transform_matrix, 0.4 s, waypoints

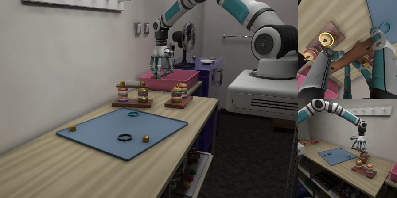R 624 -357 190, 0 0 -100, 100 0 0, 30, tips 0 -25 147, 89 -29 145, 13 19 145, -13 19 146, -91 -30 144. Base. Camera 36 965 443, 43 -86 -27, -89 -45 0
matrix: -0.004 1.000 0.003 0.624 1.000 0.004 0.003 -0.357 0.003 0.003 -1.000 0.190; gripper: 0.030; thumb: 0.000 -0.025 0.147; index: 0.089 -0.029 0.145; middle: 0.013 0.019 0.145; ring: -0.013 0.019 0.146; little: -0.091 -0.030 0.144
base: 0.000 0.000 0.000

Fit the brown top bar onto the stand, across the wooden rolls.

matrix: -0.063 0.998 -0.002 0.581 0.998 0.063 -0.004 -0.446 -0.004 -0.002 -1.000 0.182; gripper: 0.016; thumb: 0.000 -0.015 0.142; middle: 0.010 0.011 0.142; ring: -0.009 0.011 0.142; little: -0.091 -0.030 0.145
